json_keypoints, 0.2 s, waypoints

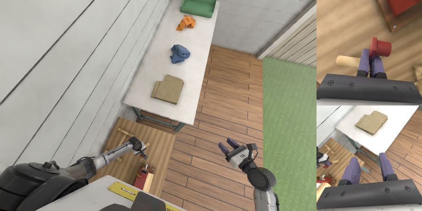R 358 -293 492, 60 61 -53, 71 -70 0, 44. L 152 139 96, -24 -31 -92, -78 62 0, 7. Base. Camera 212 19 1102, 34 13 -93, 35 -94 0
{"right": {"points": [286.0, -366.1, 554.8, 335.0, -271.0, 491.8, 380.2, -315.7, 491.7]}, "left": {"points": [180.7, 175.9, 206.6, 141.1, 147.3, 96.2, 162.4, 130.4, 96.2]}, "base": [0.0, 0.0, 0.000]}

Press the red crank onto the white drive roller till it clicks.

{"right": {"points": [286.0, -366.0, 554.7, 335.0, -270.9, 491.7, 380.2, -315.6, 491.6]}, "left": {"points": [178.5, 179.4, 199.6, 139.3, 133.3, 95.5, 156.4, 122.9, 95.6]}, "base": [-0.3, -0.1, 0.000]}
